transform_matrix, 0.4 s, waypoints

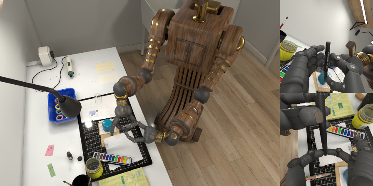R 733 -132 134, 45 37 -81, 63 -78 0, 6, tips 0 -15 129, 23 78 145, 0 9 131, -23 78 145. L 771 -91 201, 39 -90 20, -79 -21 58, 14, tips 0 18 145, 23 -14 147, 0 -14 147, -23 -14 147. Camera 1333 266 1186, -61 -32 -73, -46 89 0
right matrix: 0.632 0.630 0.450 0.733 0.513 -0.776 0.365 -0.132 0.580 0.000 -0.815 0.134; gripper: 0.006; thumb: 0.000 -0.015 0.129; index: 0.023 0.078 0.145; middle: 0.000 0.009 0.131; ring: -0.023 0.078 0.145
left matrix: 0.475 -0.789 0.389 0.771 0.385 -0.212 -0.898 -0.091 0.791 0.577 0.203 0.201; gripper: 0.014; thumb: 0.000 0.018 0.145; index: 0.023 -0.014 0.147; middle: 0.000 -0.014 0.147; ring: -0.023 -0.014 0.147

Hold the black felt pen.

right matrix: 0.634 0.628 0.451 0.735 0.512 -0.778 0.364 -0.131 0.580 0.000 -0.815 0.134; gripper: 0.000; thumb: 0.000 -0.005 0.122; middle: 0.000 -0.007 0.121
left matrix: 0.475 -0.789 0.391 0.772 0.385 -0.213 -0.898 -0.088 0.791 0.577 0.203 0.201; gripper: 0.000; thumb: 0.000 0.013 0.143; index: 0.023 -0.008 0.147; middle: 0.000 -0.008 0.147; ring: -0.023 -0.008 0.147
